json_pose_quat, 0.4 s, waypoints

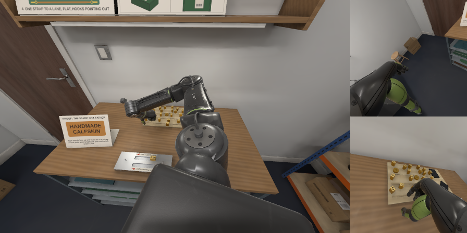R 405 -528 66, 20 -6 -98, -30 -95 0, 21, tips 15 22 124, 15 71 126, 7 44 74, -10 40 66, -21 39 60. L 350 351 384, 0 0 -100, -100 0 0, 96, tips 15 12 123, 21 -106 124, 4 -106 125, -13 -107 122, -28 -104 102. Base. Head -70 42. Camera 49 -79 598, 25 -70 -67, -94 -34 0
{"right": {"position": [0.405, -0.528, 0.066], "rotation": [0.014, 0.983, -0.150, 0.104], "gripper": 0.021, "thumb": [0.015, 0.022, 0.124], "index": [0.015, 0.071, 0.126], "middle": [0.007, 0.044, 0.074], "ring": [-0.010, 0.040, 0.066], "little": [-0.021, 0.039, 0.060]}, "left": {"position": [0.350, 0.351, 0.384], "rotation": [0.001, 0.707, -0.707, 0.000], "gripper": 0.096, "thumb": [0.015, 0.012, 0.123], "index": [0.021, -0.106, 0.124], "middle": [0.004, -0.106, 0.125], "ring": [-0.013, -0.107, 0.122], "little": [-0.028, -0.104, 0.102]}, "base": [0.000, 0.000, 0.000], "head": [-1.222, 0.738]}

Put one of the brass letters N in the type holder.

{"right": {"position": [0.405, -0.694, 0.063], "rotation": [0.037, 0.926, -0.361, 0.099], "gripper": 0.020, "index": [0.015, 0.072, 0.126], "middle": [0.006, 0.043, 0.073]}, "left": {"position": [0.350, 0.351, 0.385]}}
